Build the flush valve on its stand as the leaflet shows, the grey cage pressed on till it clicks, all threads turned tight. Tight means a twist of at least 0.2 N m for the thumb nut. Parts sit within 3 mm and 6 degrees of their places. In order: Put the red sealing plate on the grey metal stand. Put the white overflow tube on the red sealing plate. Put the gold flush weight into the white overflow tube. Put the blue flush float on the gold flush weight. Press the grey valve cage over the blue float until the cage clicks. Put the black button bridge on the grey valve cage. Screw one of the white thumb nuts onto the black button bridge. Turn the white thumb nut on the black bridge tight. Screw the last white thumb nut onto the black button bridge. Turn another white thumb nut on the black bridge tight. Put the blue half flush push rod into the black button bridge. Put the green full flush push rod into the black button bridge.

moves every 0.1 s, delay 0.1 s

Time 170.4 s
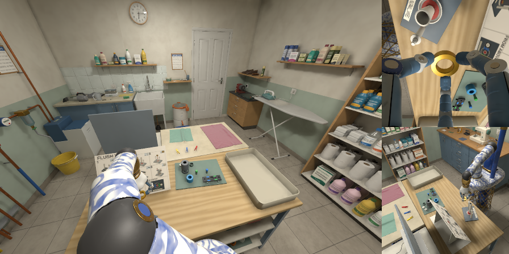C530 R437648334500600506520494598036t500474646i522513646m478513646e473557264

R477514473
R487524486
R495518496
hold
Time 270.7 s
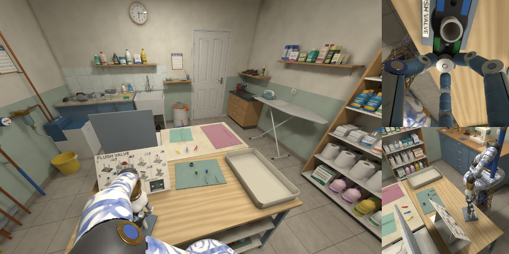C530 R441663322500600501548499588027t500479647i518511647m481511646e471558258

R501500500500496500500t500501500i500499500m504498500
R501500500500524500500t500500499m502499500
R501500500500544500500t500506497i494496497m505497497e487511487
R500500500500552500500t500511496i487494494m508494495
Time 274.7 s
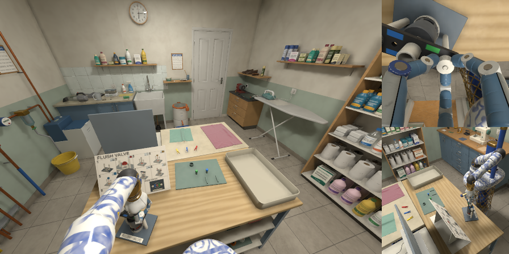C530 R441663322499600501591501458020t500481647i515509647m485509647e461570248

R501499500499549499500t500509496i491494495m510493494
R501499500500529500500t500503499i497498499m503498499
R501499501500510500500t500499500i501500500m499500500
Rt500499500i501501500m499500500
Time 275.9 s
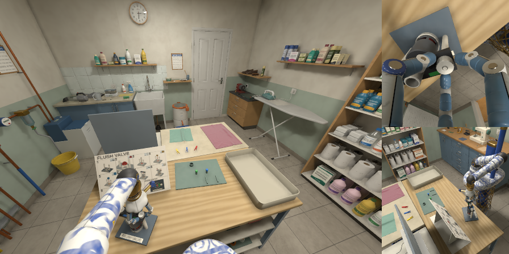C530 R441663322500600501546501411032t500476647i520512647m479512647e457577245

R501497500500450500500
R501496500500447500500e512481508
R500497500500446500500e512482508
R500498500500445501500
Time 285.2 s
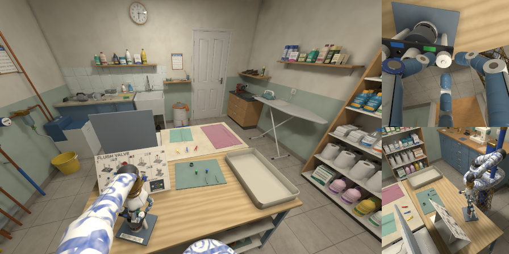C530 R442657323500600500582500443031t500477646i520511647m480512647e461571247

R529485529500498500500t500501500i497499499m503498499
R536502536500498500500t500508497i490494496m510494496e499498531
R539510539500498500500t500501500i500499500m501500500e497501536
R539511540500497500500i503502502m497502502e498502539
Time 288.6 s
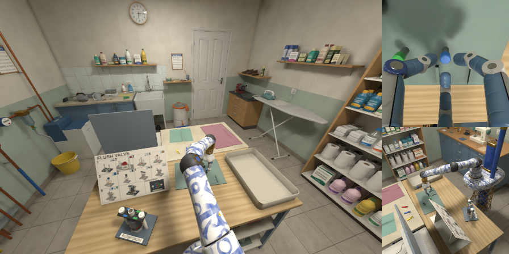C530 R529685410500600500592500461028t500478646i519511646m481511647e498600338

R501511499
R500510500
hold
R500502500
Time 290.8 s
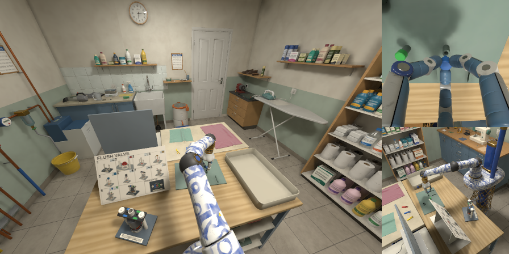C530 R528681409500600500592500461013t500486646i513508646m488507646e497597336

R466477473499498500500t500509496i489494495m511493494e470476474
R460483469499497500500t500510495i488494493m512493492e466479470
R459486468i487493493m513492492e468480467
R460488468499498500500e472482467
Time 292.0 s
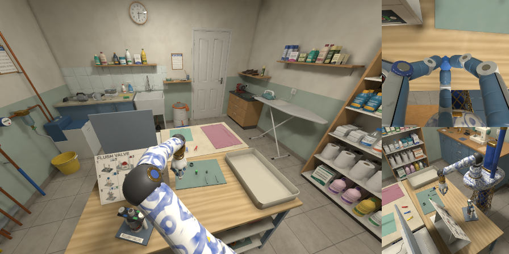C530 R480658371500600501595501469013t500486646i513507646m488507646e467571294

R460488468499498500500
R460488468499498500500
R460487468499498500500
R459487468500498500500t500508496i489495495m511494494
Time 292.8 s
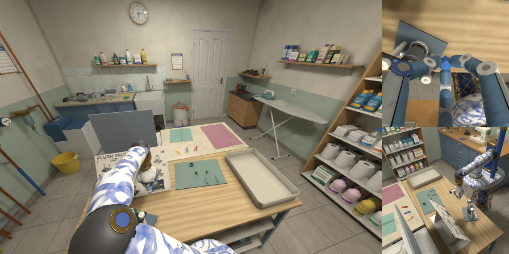C530 R445648344500600501597500474013t500486646i513508646m488507646e462567266

R460491469500497500500t500510495i488494493m512492493e497504480
R463504470t500509496i489494495m511493494e494508483
R467517474499498501500i488494494m513493493e492512487
R478526483i490494495m512494494
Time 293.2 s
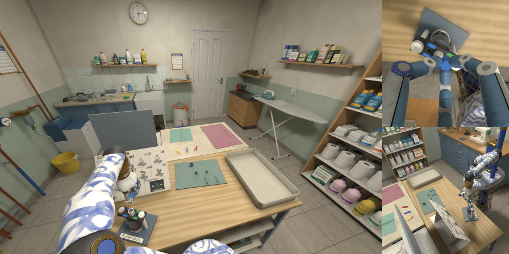C530 R428645331500600501597500477013t500486646i513508646m488507646e461569257

R490529492t500507496i491495495m510494494
R498519498t500508496i489494494m511493493
Rt500509495i488494493m513492492
Rt500509496i489495494m511494494
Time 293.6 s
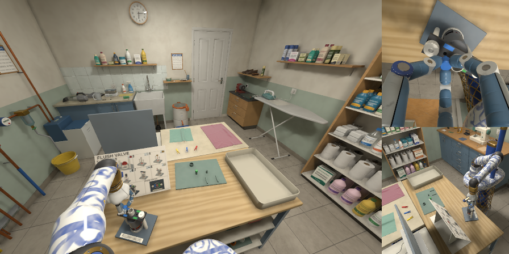C530 R422655326500600501598500478013t500486646i513508646m488507646e458574255

Rt500507497i492496496m509495495
R500500500
R499503499502500500500
R499506498503500499500
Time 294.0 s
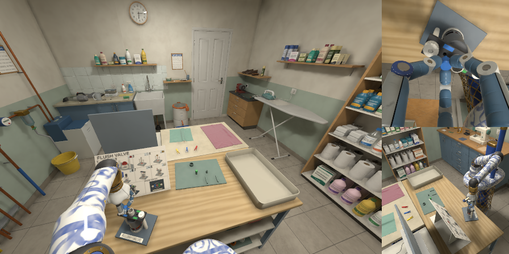C530 R422656326499600501598501478013t500486646i513508646m488507646e458574255

R499507498
R500507500
R500506501
R500505500
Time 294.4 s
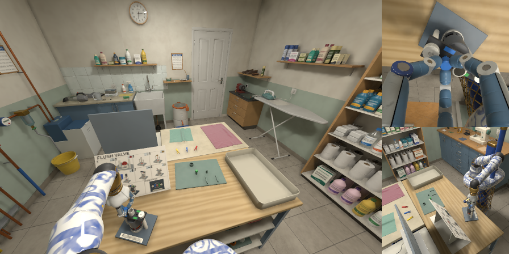C530 R421659326500600503598500478013t500486646i513508646m488507646e457575254

hold
Rt500508496i490495495m511494494
Rt500509496i489494495m512493494
Rt500510495i488493493m513492492
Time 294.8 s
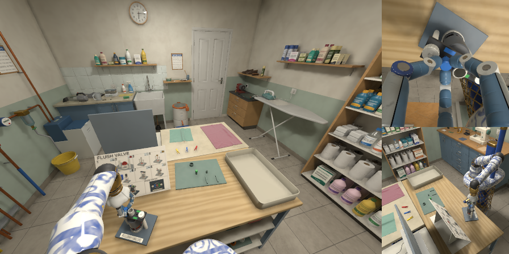C530 R421659326500600504598500478013t500486646i513508646m488507646e456575254

hold
R500498500
R500494500i488494494m513493493
R500494500t500508496i490495495m511494494
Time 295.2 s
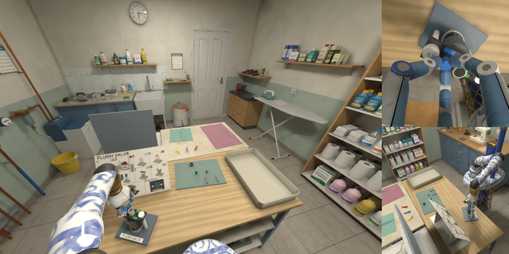C530 R421658326500600503598500478013t500486646i513508646m488507646e457575254

Rt500507497i492496496m509495495
hold
Ri491496496
hold
R501500499
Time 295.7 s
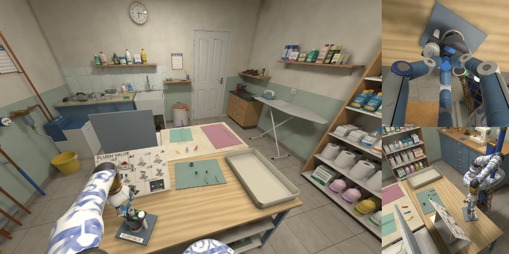C530 R421657326500600503598500478013t500486646i513508646m488507646e457575254

hold
R500501500499500500500
R500504500
R500506500
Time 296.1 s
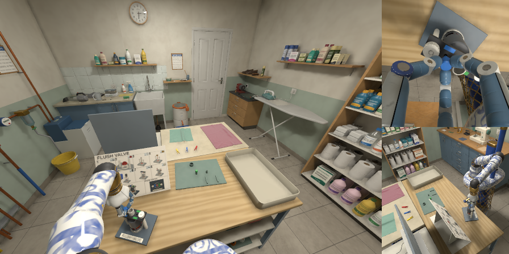C530 R421658326500600503598500478013t500486646i513508646m488507646e457575254

R500505500
hold
hold
hold
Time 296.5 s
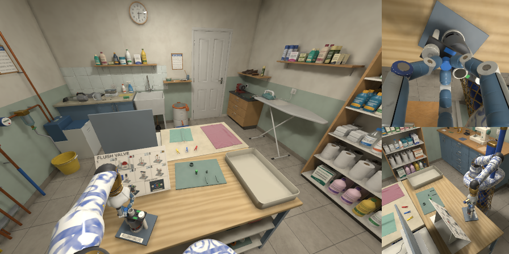C530 R421660326500600502598500478013t500486646i513508646m488507646e456575254

Rt500503499i495498498m505497498
Rt500499500i499500500m501500500
Ri501500500m499500500
Rt500499500i501501500m499501500
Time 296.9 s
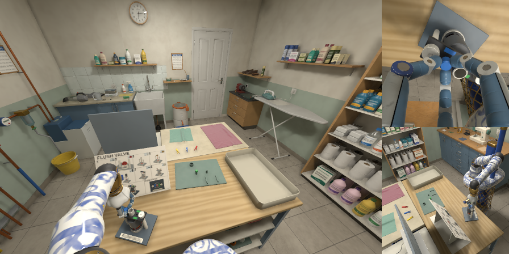C530 R421660326500600502598500478015t500485646i514508646m487507646e456575254

Rt500498499i502501499m498501499
hold
Rt500499500i501501500
Rt500499501i500500501m499501501
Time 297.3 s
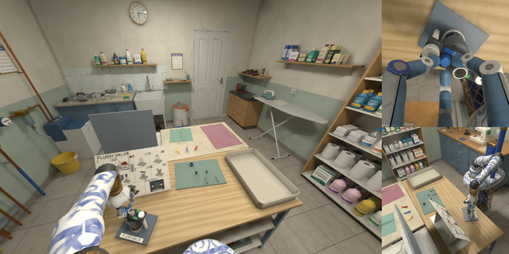C530 R421660326500600502598500478019t500483646i516509646m485508646e456575254

R500497500t500499501i500500501m499501501
R501492500
R504482503t500496500i503501500m497502500
R510471509500498500500
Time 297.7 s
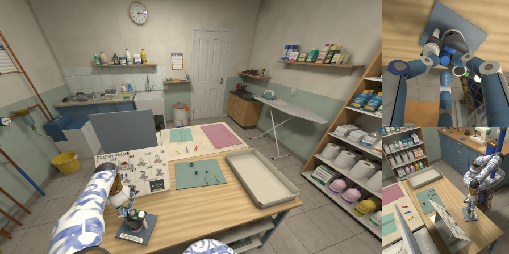C530 R422657326500600502598500478021t500482647i516510647m484509647e457575254

R520474519500496500500e508488509
R531490529500495500500e505492517
R537505535500494500500m499500500e503495524
R539511537500493500500e503497528
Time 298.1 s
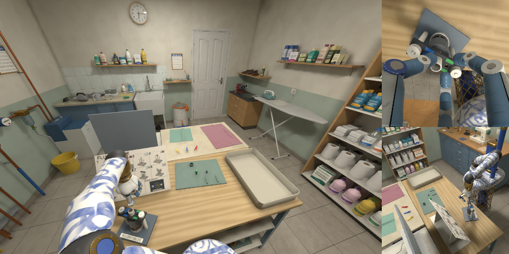C530 R432650335500600502599501484028t500478647i519511647m482511646e460570258

R540511537500493500500e503498530
R539511537500494500500e503500532
R539511536500494500500e504501533
R539512536500493500500e505503534
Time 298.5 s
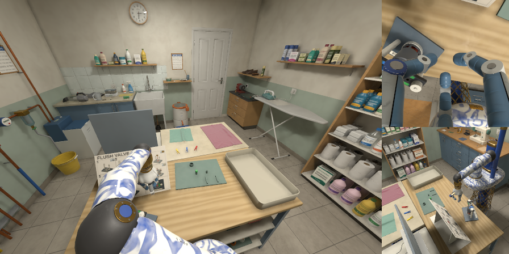C530 R448655351500600501600500494028t500478646i519511647m481511646e462569271

R539511537500493500500
R539511537500494500500
R539511536501494500500
R539512537501493500500
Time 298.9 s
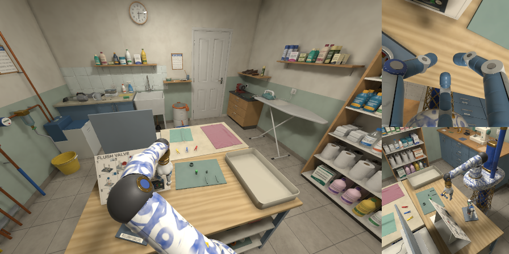C530 R465660366500600501600500504028t500478646i519511647m481511646e465571287

R539512537500493500500
R539511536500494500500e513514537
R539511536501494500500
R539511536501494500500
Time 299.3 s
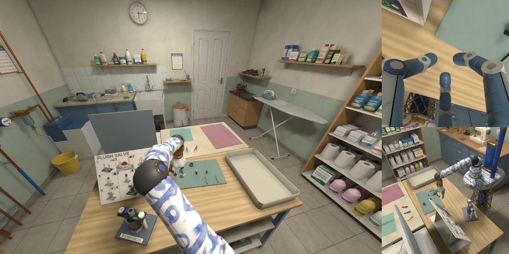C530 R483666382500600500599500514028t500478646i519511647m481511646e470576304

R539511536501494500500
R539511536501493500500
R538514535500493500500
R536519533500494500500
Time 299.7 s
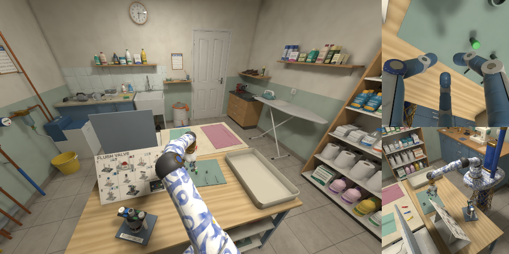C530 R499671398500600500597500524028t500478646i519511647m481511646e480583320

R528525527501495501500
R516530516e511524517
R507525507501499500500
R501513502
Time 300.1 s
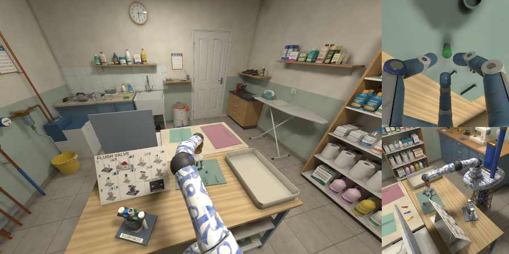C530 R510682407500600499595500530028t500478646i519511647m481511646e490594332

hold
hold
R500499500
R500502500
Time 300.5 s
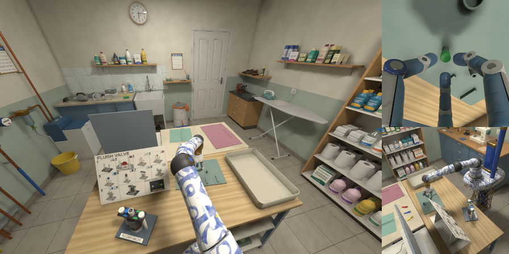C530 R510684407500600500595500530028t500478646i519511647m481511646e490596332

R500508500
R500512500
R500512500
R500509500
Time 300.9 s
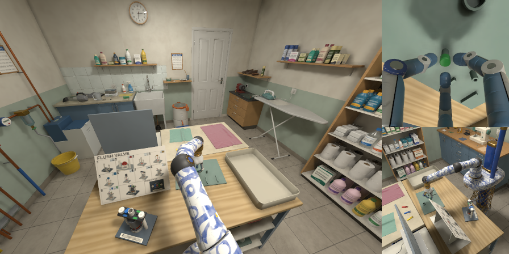C530 R510687407500600500595500530028t500478646i519511647m481511646e490597333

hold
hold
hold
Rt500505500i496498500m504498500
hold
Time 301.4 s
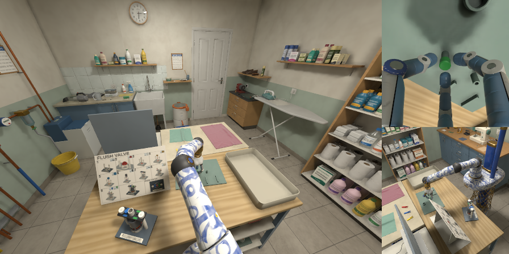C530 R510689407500600500595500530028t500478646i519511647m481511646e490598333

Rt500505500i496498500m504498500
Rt500505500i495497500m504498500
Rt500505500m504498500
Rt500505500i495497500m504497500
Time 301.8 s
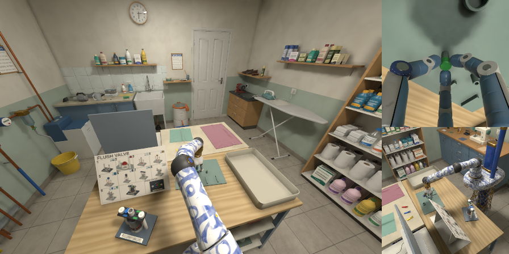C530 R510689407500600500595500530016t500485647i514508647m486508647e490598333

Rt500502499i496498498m504498498
Rt500506496i491495494m509495495
Rt500510494i486492491m513492492
Rt500511494m513492492
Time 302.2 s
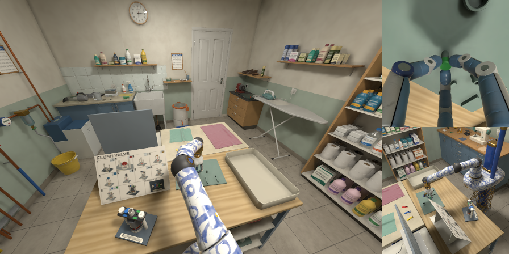C530 R510689407500600500595500530013t500486646i513507646m487507647e490598333

R500493500t500510495m513493492
R500480500
R497467496500499500500
R491458489500497500500
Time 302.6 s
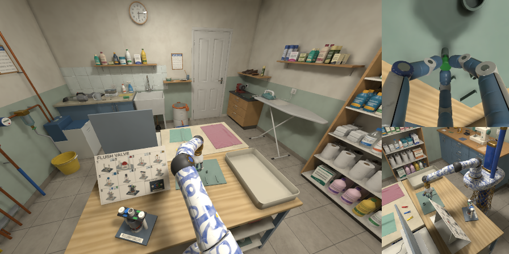C530 R510683407500600500595500530013t500486646i512507646m487507646e490596333

R482461480500495500500
R473472469500494500500e477471470
R466482462499493500500e473473464
R464486460499493500500e476475463
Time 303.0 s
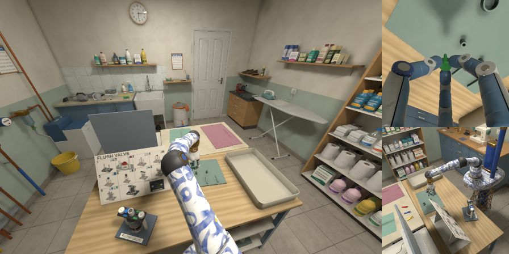C530 R501669397500600501593500537013t500486646i512507646m487507646e484583323

R464488459499493500500e479476461
R464489459499493500500e483479461
R464489458499493500500
R464488459499493499500
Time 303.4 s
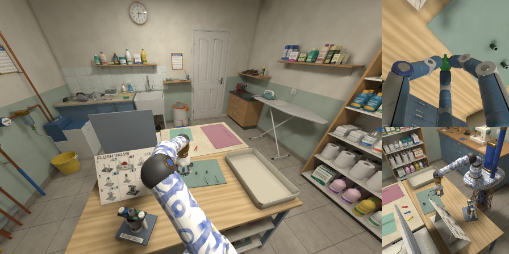C530 R485664380499600501588500547013t500486646i512507646m487507646e475573306

R464488459499492499500
R464489459499492500500
R465488459499493500500e495486462
R465488460499493500500e496489463
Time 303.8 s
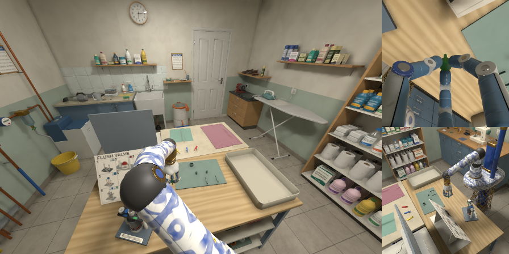C530 R470659362499600501583500556013t500486646i512507646m487507646e472564289

R464489460499493500500
R465488460500493500500
R465488460500493500500
R465488459499493500500
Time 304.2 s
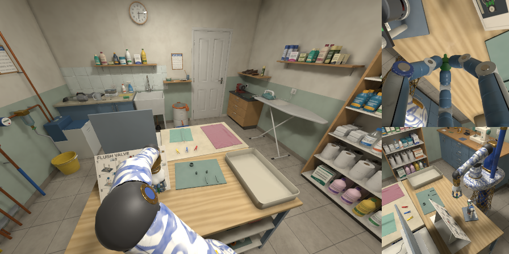C530 R454654345499600501576500565013t500486646i512507646m487507646e472559273

R464489460499493500500e502496472
R465489460500493500500e501498473
R471497466500494500500e500500479
R479511475499496500500e495504488
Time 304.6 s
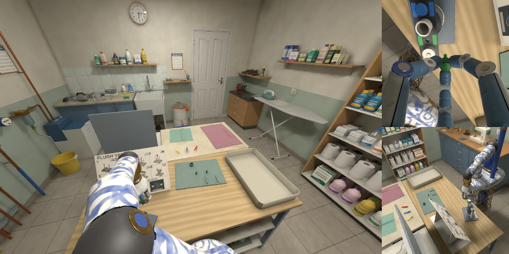C530 R439649328499600502569499572013t500486646i512507646m487507646e473557261

R488516486
R495509495
hold
R500500500500500501500
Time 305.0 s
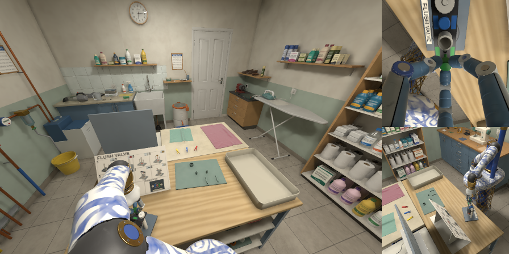C530 R434654323500600501568500574013t500486646i512507646m487507646e471559257

R500500500
hold
R500501500
R499505500
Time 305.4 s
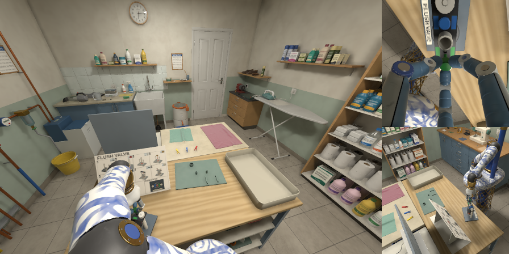C530 R434654323499600501568500574013t500486646i512507646m487507646e471558257

R499508499501500500500
R500508500
R500507500
R500507500
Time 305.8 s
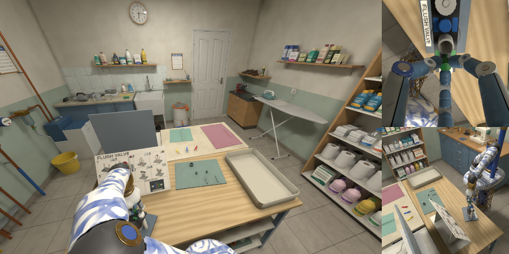C530 R434657323499600502568500574013t500486646i512507646m487507646e470559257

R500507500
R500507500
R500505500
hold
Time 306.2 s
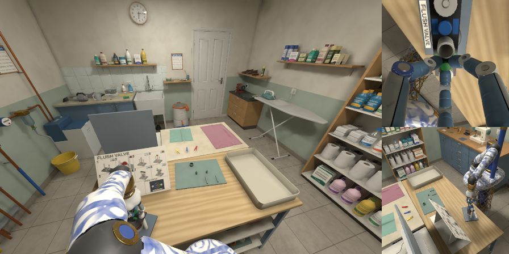C530 R434660323499600502568499574013t500486646i512507646m487507646e469560258

hold
Rt500507496i490494494m509495495
Rt500503499i496498499m503498499
Rt500499500i501500500m499500500
Rt500499500i501501500m499501500
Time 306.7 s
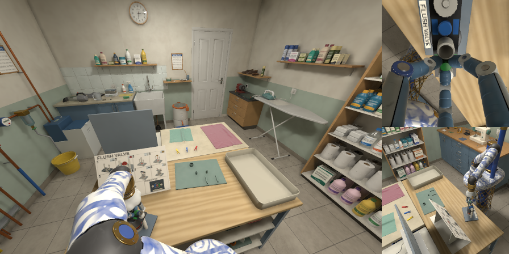C530 R434660323499600502568499574013t500486646i513507646m487507646e469560258

Rt500498500i501501500m498501500
Ri501501499m497501500
Rt500498499i501501499
Rm497502501
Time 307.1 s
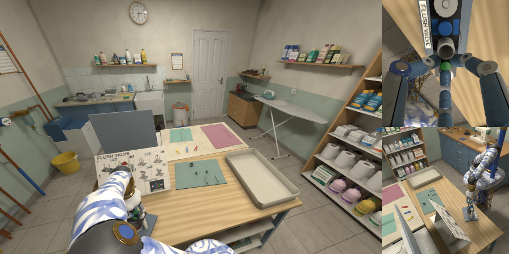C530 R434660323499600502568500574017t500483646i515508647m486508645e469560258

R500499500
R501490500m497502501
R501480500t500497501i504502501m494504501
R500473500t500491501i508505501m491505501
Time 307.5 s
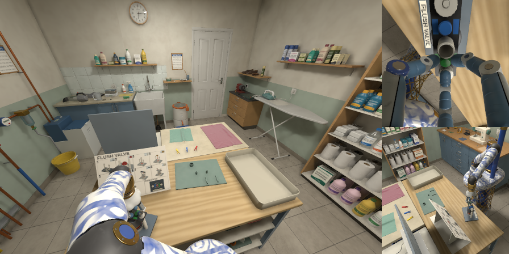C530 R434659323499600502568500574021t500482645i516509646m484509646e470560258

R498471500t500485501i513508501m488507501
R496471500t500482500i515509500m486508500e506496496
R494471500500500499500t500482500i516510500m484509500
R490472499t500482500i516510500m484510500
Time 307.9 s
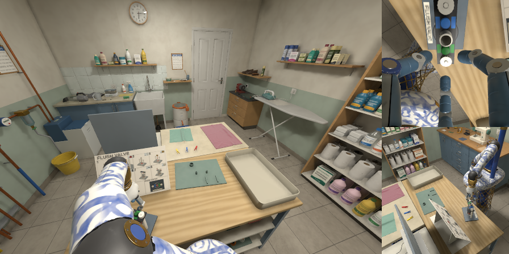C530 R433647323499600502568500574049t500467647i528516647m472516647e474556256

R488474499t500483500i516510500m483510500
R488477500t500482500i516509500m484509500
R489482500t500483500i516509500m484509500
R494490500t500482500i516509499m484509499
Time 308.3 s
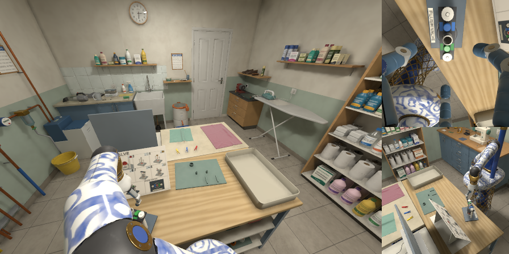C530 R428635323499600502568499574094t500444647i547527647m452528647e475556256

R498496499t500483500i516509499m484509499
Rt500488500i514508499m487508499
R500500500t500493500
Rt500495500m497502500
